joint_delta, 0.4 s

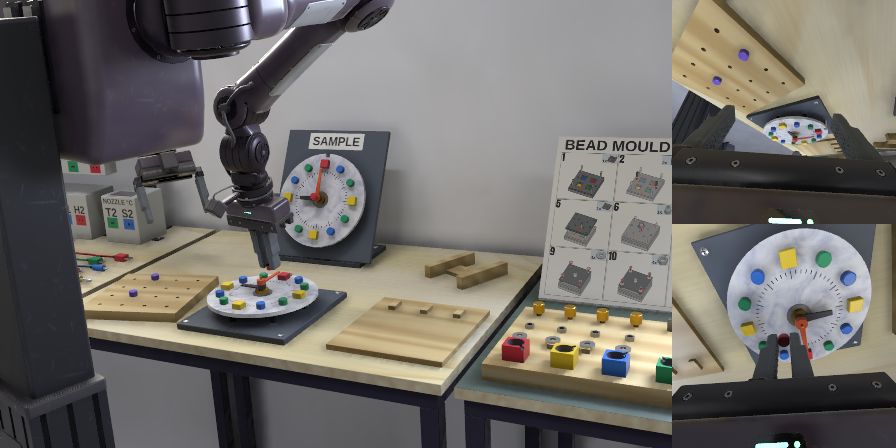R joints 93 -7 -125 101 -54 -15 5, 349 69 104, 19 6 -98, -19 98 3, 13. L joints 78 79 -106 89 -66 31 -6, 369 379 144, -14 -53 -84, 97 -26 0, 110. Torso joints 887. Base. Camera -530 -1083 571, 65 71 -27, 73 -68 -7

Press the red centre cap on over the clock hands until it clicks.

R442478529450463473403488 L504500496501501500501500 B500500500
